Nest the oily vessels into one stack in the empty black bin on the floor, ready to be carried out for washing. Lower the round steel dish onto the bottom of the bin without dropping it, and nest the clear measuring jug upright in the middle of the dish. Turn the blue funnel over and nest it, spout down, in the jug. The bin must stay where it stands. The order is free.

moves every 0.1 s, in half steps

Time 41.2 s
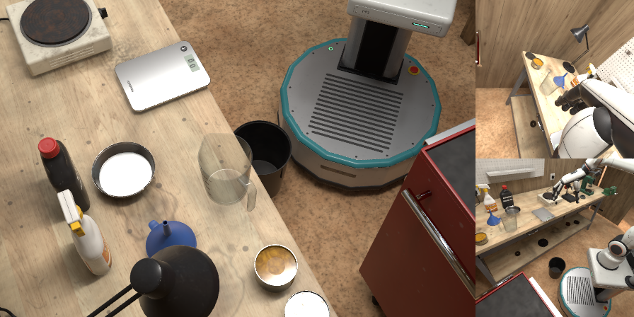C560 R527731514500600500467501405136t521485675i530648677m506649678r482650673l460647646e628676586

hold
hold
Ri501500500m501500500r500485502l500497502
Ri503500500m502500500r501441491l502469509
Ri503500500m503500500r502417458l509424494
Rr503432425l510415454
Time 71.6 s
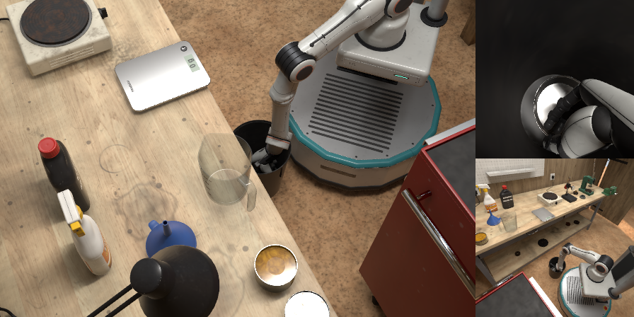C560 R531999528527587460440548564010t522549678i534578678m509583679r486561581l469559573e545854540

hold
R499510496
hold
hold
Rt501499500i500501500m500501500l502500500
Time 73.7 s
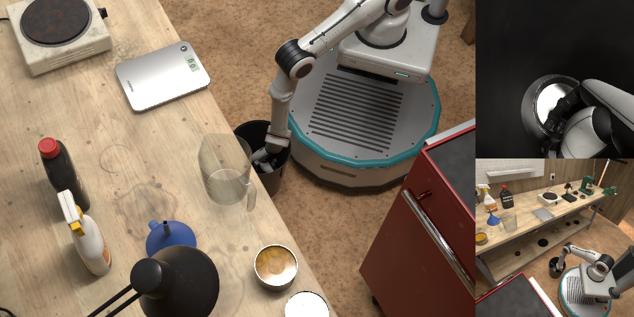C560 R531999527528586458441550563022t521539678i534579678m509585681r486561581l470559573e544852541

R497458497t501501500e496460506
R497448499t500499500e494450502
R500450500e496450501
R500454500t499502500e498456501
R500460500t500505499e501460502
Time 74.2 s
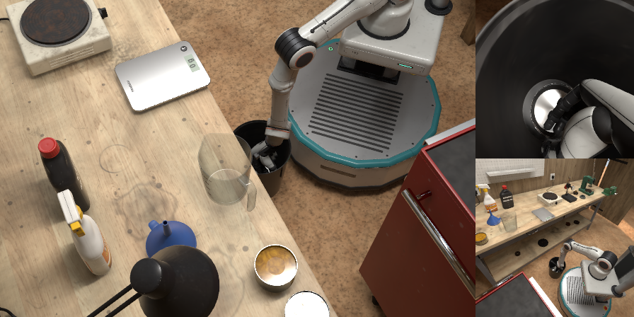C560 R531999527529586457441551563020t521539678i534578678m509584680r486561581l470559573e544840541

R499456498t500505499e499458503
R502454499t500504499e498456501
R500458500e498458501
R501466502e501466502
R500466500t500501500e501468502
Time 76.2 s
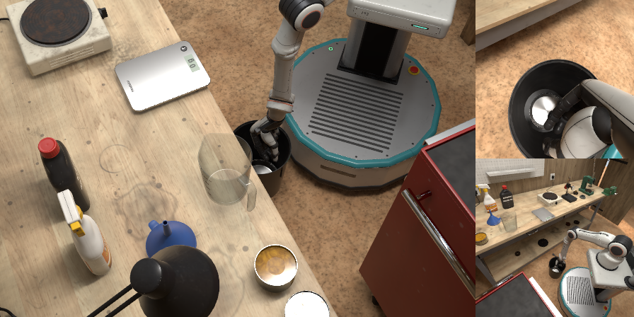C560 R531973527529586457441551562015t521545677i534578678m509584680r486561581l470559573e544799542

hold
hold
hold
R488474492504500509500t500504500i500506500m500500497r500497507l500498506
R475446486511502517500t500498500i500512500m500506497r500498507l500496510
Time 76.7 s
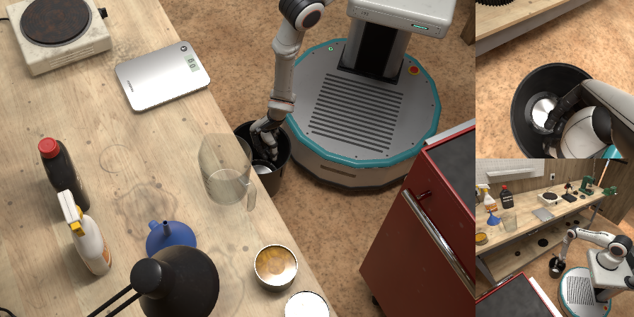C560 R529969526525588459439547564014t522547677i534581678m509584678r486559585l470557577e544797540

R472422487519502521500t500493500i500515500m500511498l501498509
R479410495525502520500m500509500r500500503l500499506
R488394502531500520500r500500503
R497382510536500516500r500500503
R494380496530496512500r500500503
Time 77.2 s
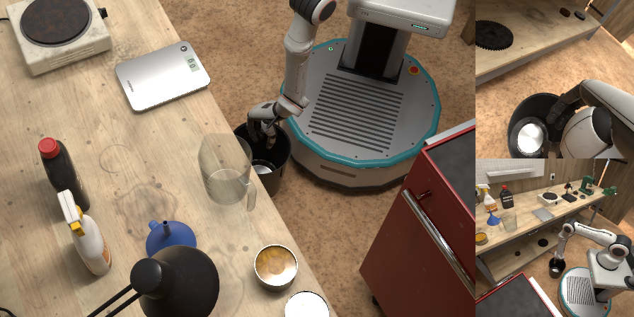C560 R524946527509598480434521572033t521539676i534594678m509594678r486559591l469555585e549774524

R485384472518490508500r500499502
R471388451508486505500
R463396442501482504500r500499501
R460396434498480505500
R462394433495482504500
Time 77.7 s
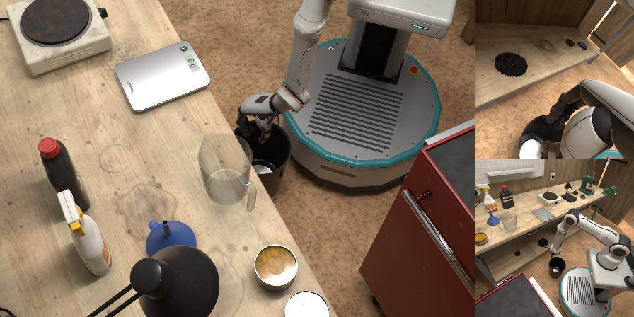C560 R515914514504599488423511562034t521539677i534594678m509594678r486557593l469555585e555749519

R465392436495482504500
R468390439496480506500
R474388444496480506500
R477384447494480507500
R483382449494480507500
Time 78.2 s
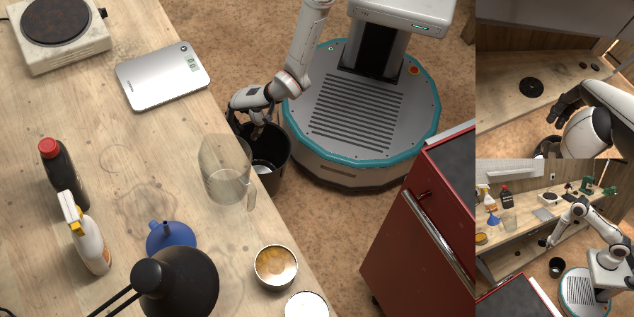C560 R507885498501599484412509547034t521539677i534594678m509594678r486557593l469555585e562725523

R486380452496478506500
R489378455497478508500
R493376460495480510500
R500376466495480510500
R503374469497478510500
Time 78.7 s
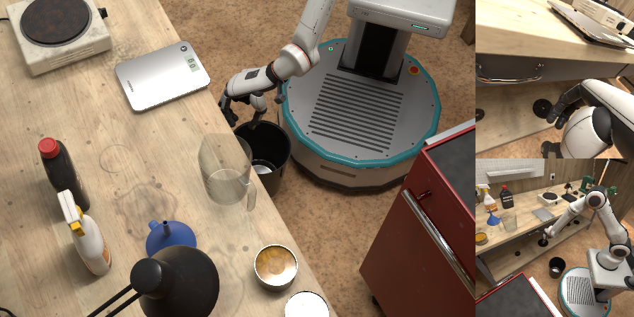C560 R505852486496598481404502529034t521539677i534594678m509594678r486557594l469555585e574703533

R506374470497476510500
R508372471498476511500
R507374469499474513500
R505378462499472513500
R499380453501470515500
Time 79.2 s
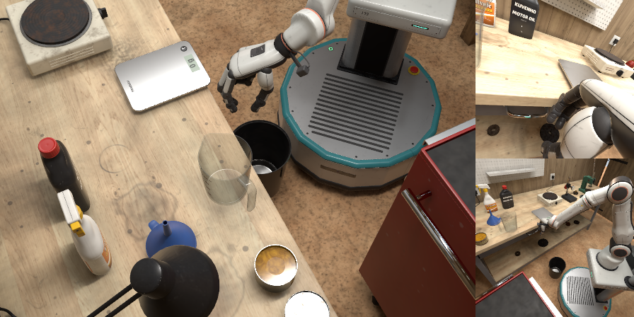C560 R506819477489597478401490505034t521539677i534594678m509594678r486557594l469555585e589687548

R496384444503470518500
R491388437505470519500
R488394434505470519500
R485396427506468521500
R481404424506470521500
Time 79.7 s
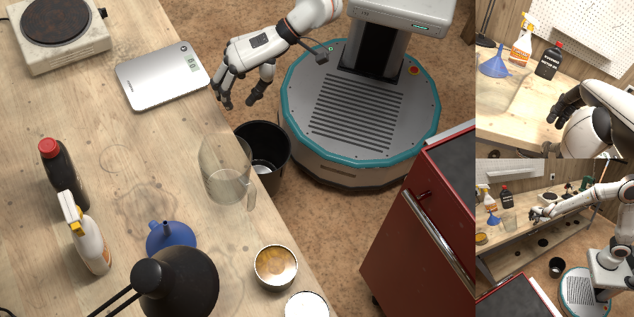C560 R501790458477595480407473476034t521539677i534594678m509594678r486557594l469555585e597683554

R480406420507470523500
R479408418507470525500
R478410414510472526500
R476416409511472528500
R473426403513470529500
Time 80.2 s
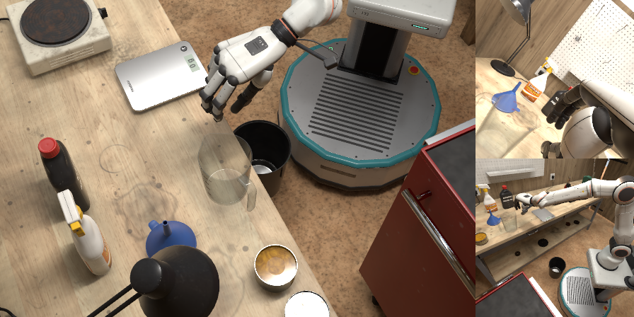C560 R494767435461590482426458448034t521539677i534594678m509594678r486557594l469555585e595685549

R471438397514470531500
R467456393517470534500
R464472385520470535500
R466496383520472535500
R466518383521472537500
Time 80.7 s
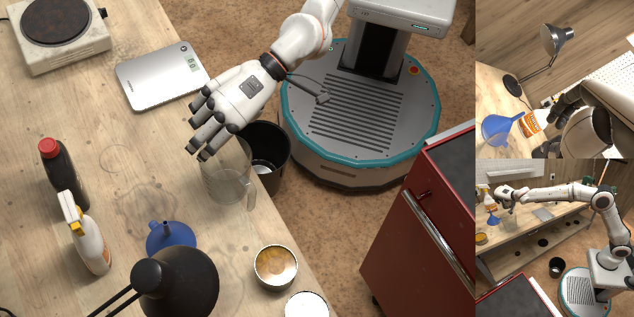C560 R484759405440579487457454422034t521539677i534594678m509594678r486557594l469555585e586698531

R470538387523472536500
R472548395523474536500
R474554405521476537500
R471560419517478534500
R467554446512484525500
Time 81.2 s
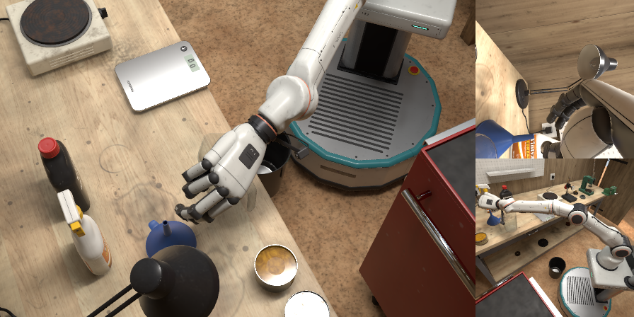C560 R476772380421560488488466407034t521539677i534594678m509594678r486557594l469555585e578726512

R460540475503490514500
R467520493498496505500
R484508502
R498504501498498501500
hold
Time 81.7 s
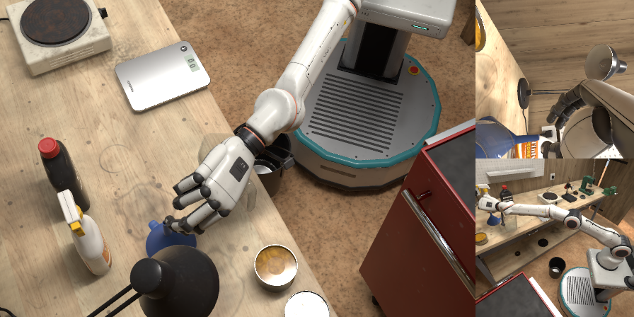C560 R471776378419557486493466406034t521539677i534594678m509594678r486557594l469555585e574737509

hold
R493510503
R479526502
R473540502
R475538503
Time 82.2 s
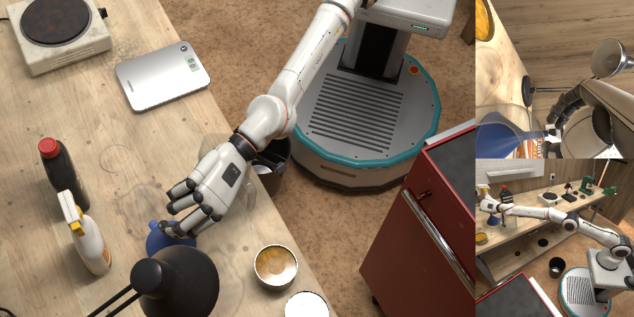C560 R466783378420558486492466406034t521539677i534594678m509594678r486557594l469555585e572743508

R480526503
R484520504
R493514503
hold
hold
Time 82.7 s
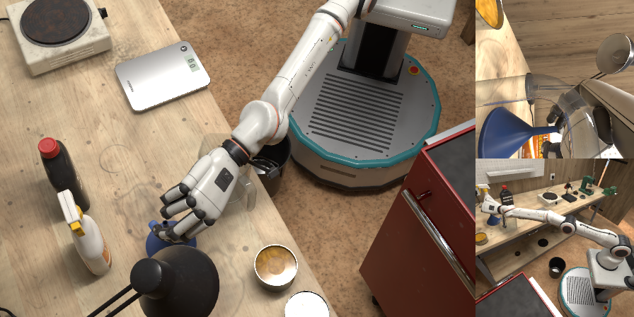C560 R463787378419557485493466406034t521539677i534594678m509594678r486557594l469555585e570751507

hold
hold
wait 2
R504498505
hold
hold
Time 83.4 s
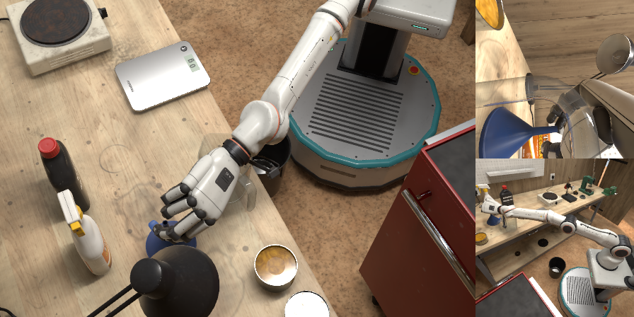C560 R463787378419557485493466406034t521539677i534594678m509594678r486557594l469555585e570750507

hold
Rt500505500i498497500
Rt501511498i498494498
Rt501511498i498494498
Rt501511498i499494498
Rt501509498i499494498
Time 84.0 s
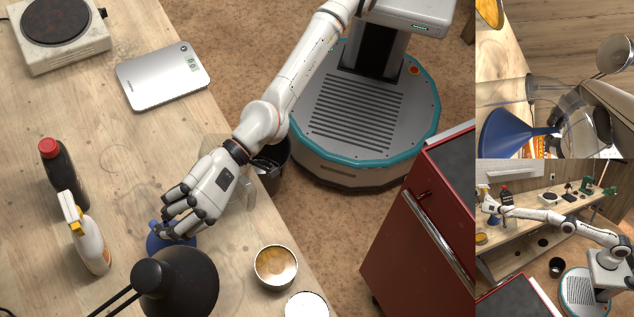C560 R463787378419557485493466406017t523552675i531586675m509594678r486557594l469555585e570750507

Rt501509498i499494498
Rt501510498i499494498
Rt500510497
Rt500511496
Rt501512496
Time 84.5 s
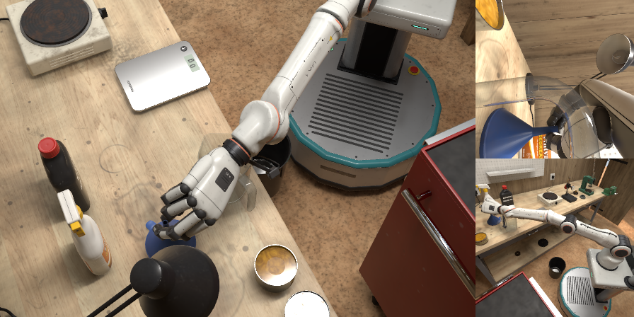C560 R463787378419557485493466406013t521555674i531586675m509594678r486557594l469555585e570750507

Rt502510497
hold
R503496503
R510484503
R519468504
R525446510500502500500
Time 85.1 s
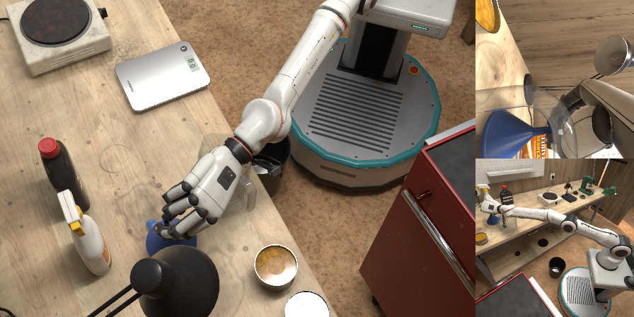C560 R465784378419557485493466406013t521556674i531587675m509594678r486557594l469555585e571746508

R523434521502504499500
R498432550501510497500
R471440582503516497500
R460450601503518497500
R465456605503518497500
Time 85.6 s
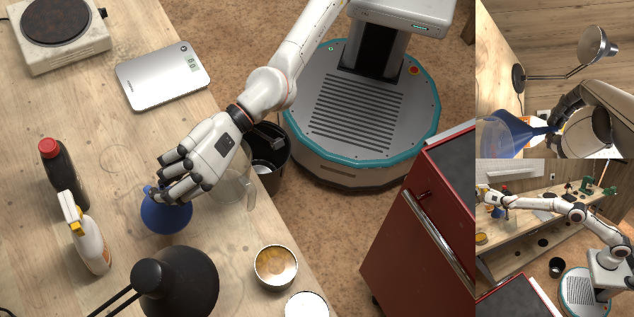C560 R462768393419558494483467407013t521556674i531587676m509594678r486557594l469555585e573724515

R474464611503520497500
R484472615503522497500
R501486615503524497500
R515496616503526497500
R532512610502526499500
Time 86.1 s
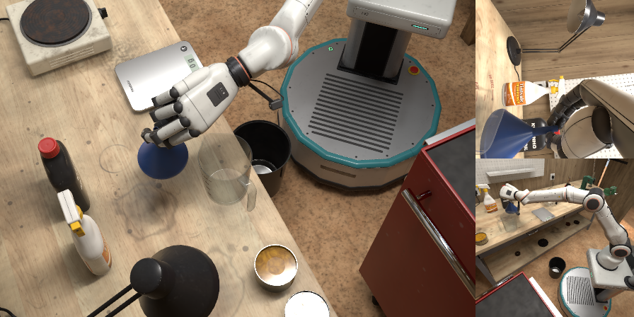C560 R460762423420560509466468412013t521556674i531587676m509594678r486557594l469555585e579704530

R543524606502526499500
R557538594502524499500
R568548583502522499500
R575554574502520499500
R575554568503518501500
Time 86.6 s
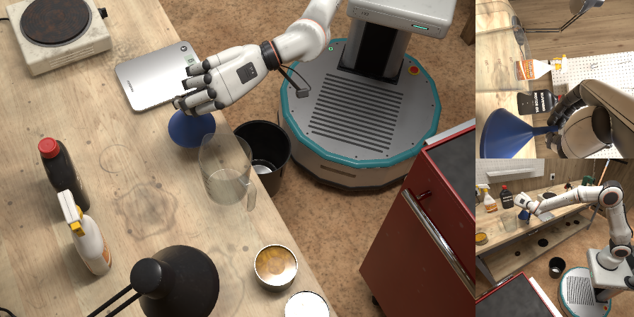C560 R476772447423559523451466420013t521556674i531587676m509594678r486557594l469555585e589692539

R569548561503516501500
R559538552503512501500
R544526541503510501500
R531518531503508501500
R515510516
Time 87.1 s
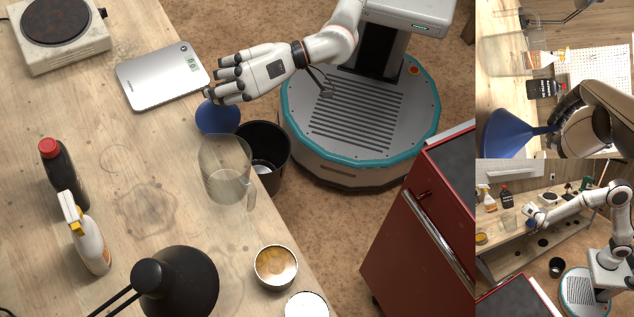C560 R490781460423557529445465424013t521556674i531587676m509594678r486557594l469555585e595689542

R505504507
hold
hold
hold
hold
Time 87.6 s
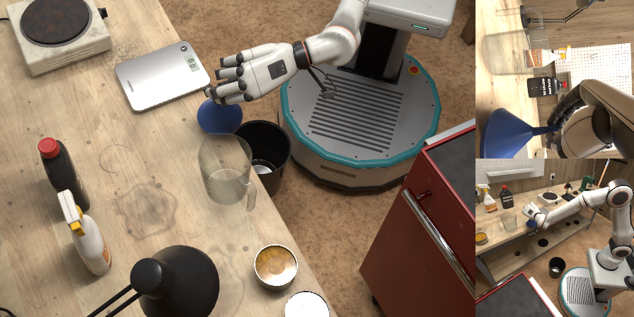C560 R491781461424557530444466425013t521556674i531587676m509594678r486557594l469555585e595689541

hold
hold
hold
R501508504496500501500
R504518505494500502500
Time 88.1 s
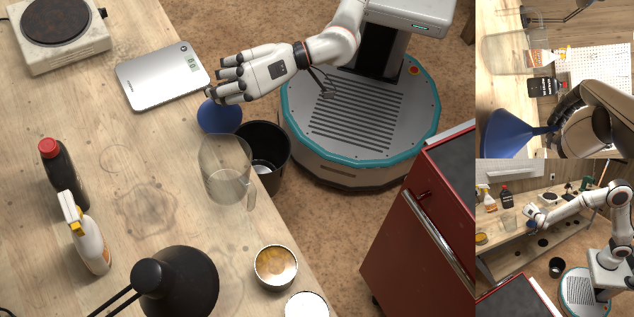C560 R491782461424557530444465425013t521556674i531587676m509594678r486557594l469555585e595689541

R504524505494500502500
R503520503494500502500
R503518503
R501514504
hold
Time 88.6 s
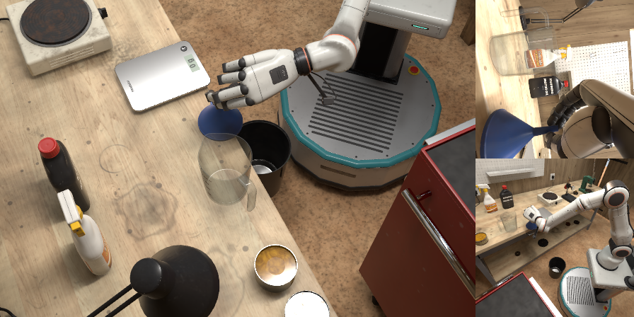C560 R492788461423557528445462426013t521557674i531588676m509594678r486557594l469555585e594691539

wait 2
R501502502t501504499i500496499
Rt501500500i500499500
Rt500499500i500501500m500501500
Rt501498500i500502500m500502500
Rt501498500i500502500m500503500
Rt501497500i500503500m500504500
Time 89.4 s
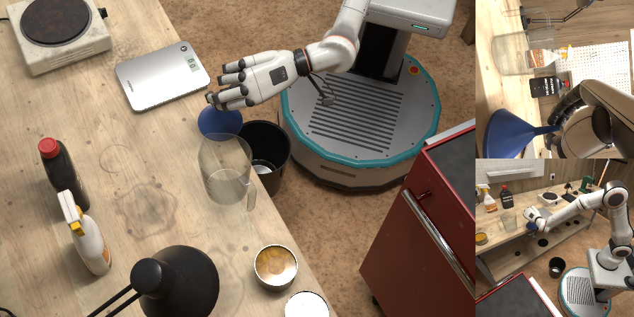C560 R492788461423558528444462426018t521554674i531591676m509596678r486557594l469555585e594691538

Rt500486501i501509501m500506500
Rt500484502m500503500
Rt500486502i502506501m500500501
Rt501492501i501501501m500498500
Ri501499501m500498500
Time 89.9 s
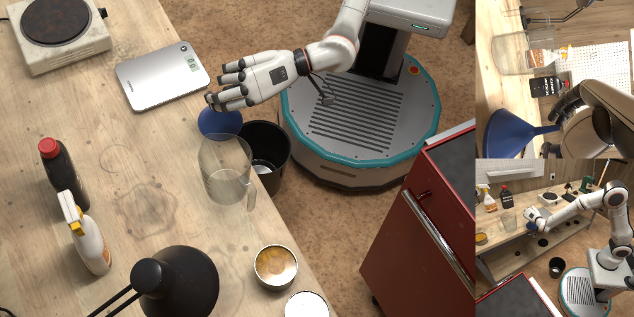C560 R492788461423558528444462426041t521537676i533599678m509599678r486557594l469555585e594691538

hold
hold
R519492488
R538488477503500501500
R556494472513498506500
R562512476525494510500
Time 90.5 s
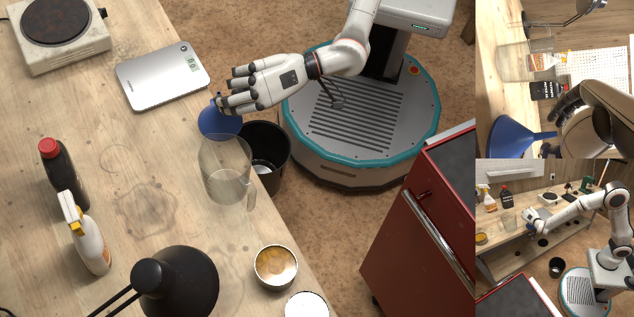C560 R498787457422555530446464424041t521536676i534598678m509598678r486557594l469555585e597691537

R554532490538492515500
R543546507549490522500
R536550516552488525500
R536546516552488525500
R534542517552490525500
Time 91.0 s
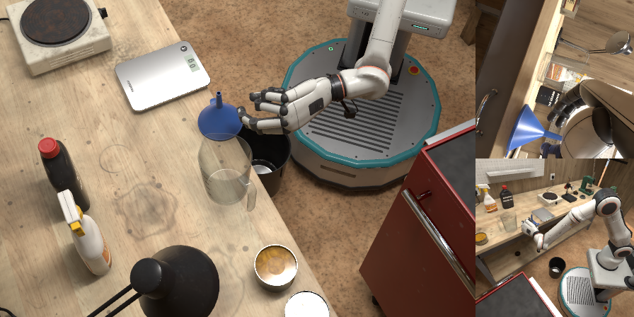C560 R510796458411523539458491409041t522536676i534598678m509598678r486557594l469555585e599698526

R530542516552490525500
R524540519553492527500
R520538518551492527500
R517540521551492527500
R512538521551494527500
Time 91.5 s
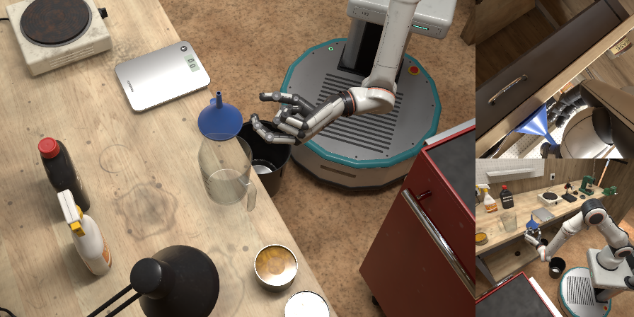C560 R516805462407482532464527411041t522536676i534598678m509598678r486557594l469555585e599710514

R510538520551494527500
R508540521551494527500
R504540522550496530500
R499540524550498530500
R492542524550500530500
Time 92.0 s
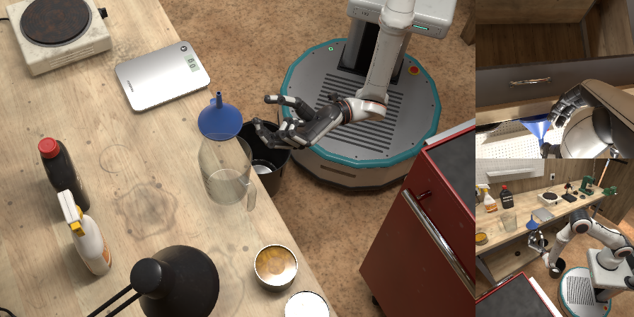C560 R518814466416447510456556430041t522536676i534598678m509598678r486557594l469555585e595726505

R488542526550500530500
R485546529551502532500
R484546532548502531500
R485546527545502528500
R484540521539502524500
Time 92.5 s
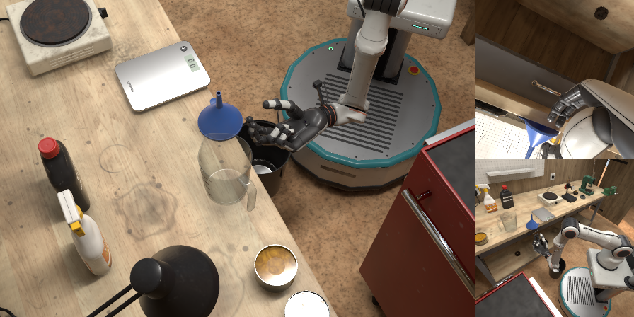C560 R516825471434427481438567460041t522536676i534598678m509598678r486557594l469555585e584745501

R474522506525502516500
R466502494511500506500
R474494493504500500500
hold
R500498500
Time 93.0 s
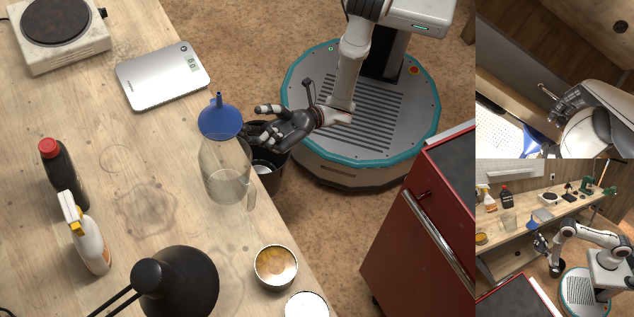C560 R510828470440426471432567469041t522536676i534598678m509598678r486557594l469555585e578750503

hold
hold
hold
R494490496t500504500i500495500m500495500
R488480492t500509500i500490500
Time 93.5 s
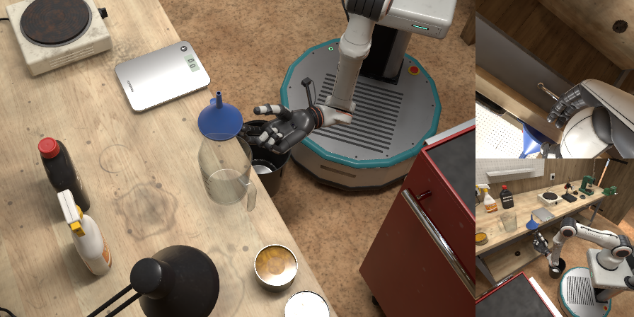C560 R509826469439426471433567469036t522538676i534595678m509596678r486557594l469555585e578749503

R483472489i500495500m500495500
R482472487t500503501i500495500m500495500
R485472489t500498500i500499500m500499500
R488474492t500507498i499494499m500496498r500500499l501500498
R492476497t500502500i500499500m500497500r499500500l501500500
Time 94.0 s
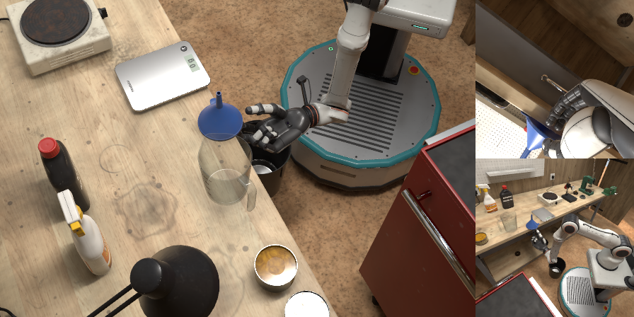C560 R505819466439426471433567469021t522546676i533587678m509590677r486557593l470555584e577743505

R495476498t501509498i499496499m500495499r500500499l501500499
R496480500t502518495i499491497m499491497r500500496l500501497
R496482500t500497501i500501501m500501501r500500501l500500501
R498490501l500500502
hold
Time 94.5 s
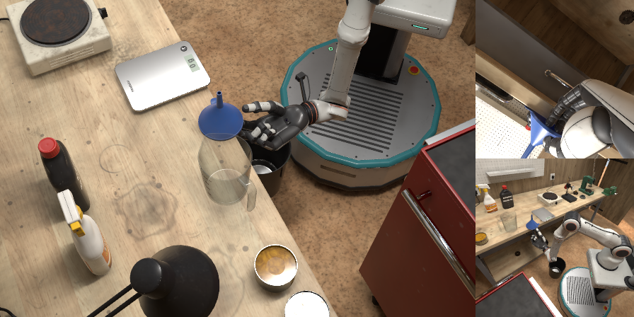C560 R504816466439426471433567469019t522547676i533587678m509588678r486557594l470556585e577739506

Rt499496501i501502500m500501500
hold
Rt500504500i500495500m500497500
Rt500506500m500495500
Rt500506500i500494500m500495500
Rt500505500i500493500m500495500
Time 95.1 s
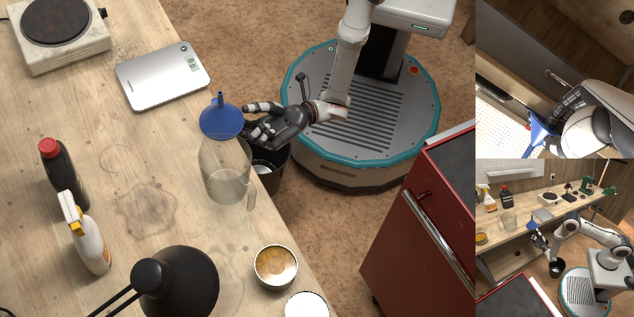C560 R504816466439426471433567469011t521550677i534582679m509583678r486557594l470556585e577739506

Rt500505500i500494500m500495500
Rt500505500i500493500m500495500
Rt500500499i500497499m500495500
Rt500504498i499496498m500498499l500500499
Rt501512496i498495497m500497497r500500497l501500497
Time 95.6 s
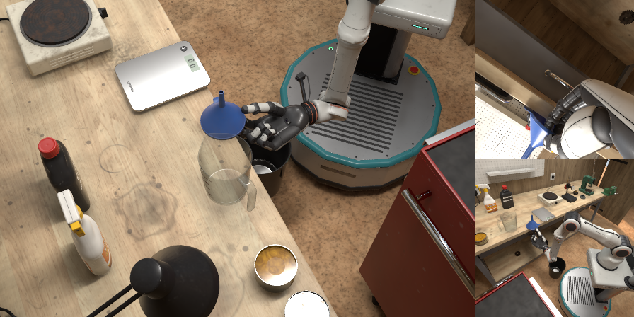C560 R504816466439426471433567469004t521552676i534576678m509578678r486557594l469556585e577739506

Rt502519494i498493497m499495496r500500496l501501496
R501496502t502519494i498492497m499493496r500500496l501501496
R501490502r500500496l501501496
R503482503t502517495i498491497r500500496l501501497
R505470502r500501496l500501497
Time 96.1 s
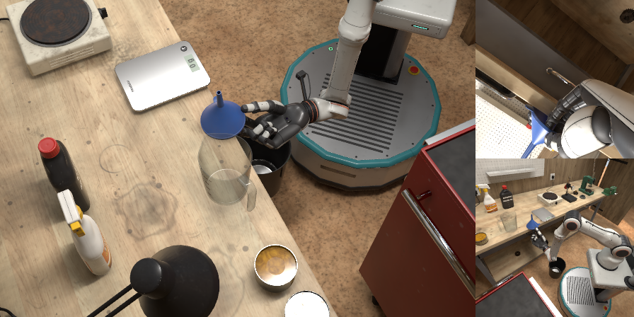C560 R505813466439426471433567469001t521555676i533576678m509578677r486557587l470557578e577737507

R506462504r500501496l500501497
R506456504
R504460505r500501496l500501497
R503474503
R501490502r499501497l500501497
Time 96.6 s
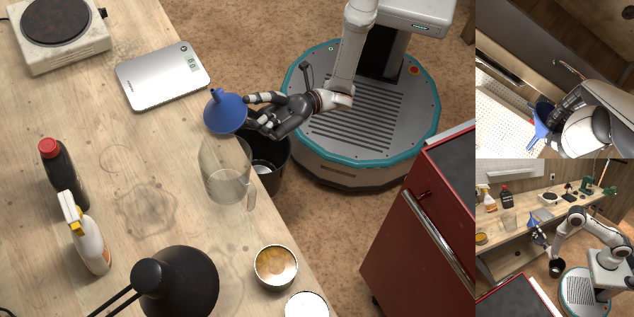C560 R506805467439426471433568469000t521556676i533575678m509578677r486559582l469559574e579728510

hold
Rr499502498
R501492502498500501500
R498464501496500500500
R496434500492500497500
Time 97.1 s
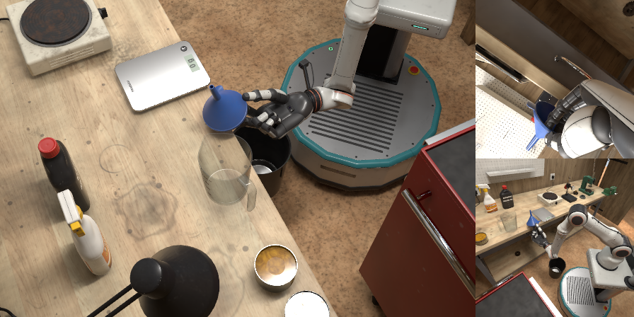C560 R505800466439426473433567467000t521556676i533575678m509578677r485560580l469559572e580726511

R485416495479500484500
R475414490465500475500
R473416485454498469500
R476424483450496466500
R486428480452494465500
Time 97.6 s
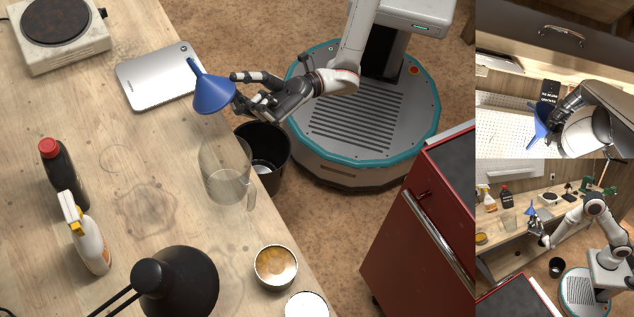C560 R498779464421438497451565442000t521556676i533575678m509578677r485560580l469559572e587705523

R491430478454492464500
R497430475454490464500
R503430473454490464500
R505436474456488463500
R504442473457488461500
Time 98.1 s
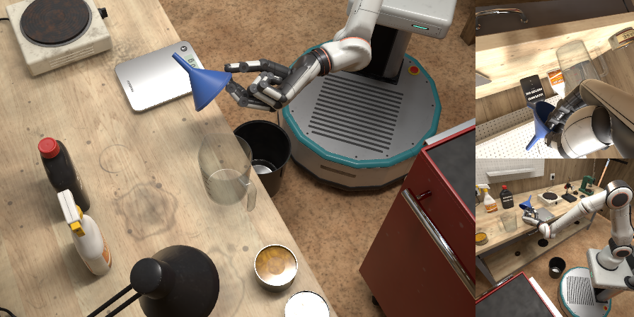C560 R497764457405471510477546414000t521556676i533575678m509578677r485560580l469559572e597689539

R503448473459488460500
R502454471461488459500
R500462472462488457500
R497464471461490455500
R496468472463490454500
